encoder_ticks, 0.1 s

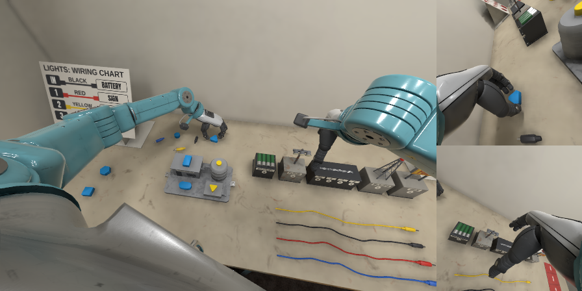R joints 78 22 -72 116 -138 103 -100, 463 -47 263, 0 0 -100, 100 0 0, 96, tips 15 -12 123, 21 106 124, 4 106 125. L joints 51 42 -57 60 93 -50 -54, 552 299 26, 0 0 -100, -61 79 0, 39, tips 15 -21 124, 21 -74 125, 4 -76 126. Torso joints 378. Base. Head 29 52. Camera 112 36 607, 55 30 -78, 48 -88 0
2934,2302,1225,3363,484,3218,905,96,15,-12,123,21,106,124,4,106,125,2631,2522,1396,2727,3105,1483,1430,39,15,-21,124,21,-74,125,4,-76,126,378,0,0,2048,2374,2634

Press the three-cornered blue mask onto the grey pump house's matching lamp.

2934,2302,1225,3362,484,3217,905,96,15,-12,123,21,106,124,4,106,125,2627,2515,1398,2715,3106,1486,1420,41,15,-19,124,21,-76,125,4,-76,126,378,0,0,2048,2374,2634
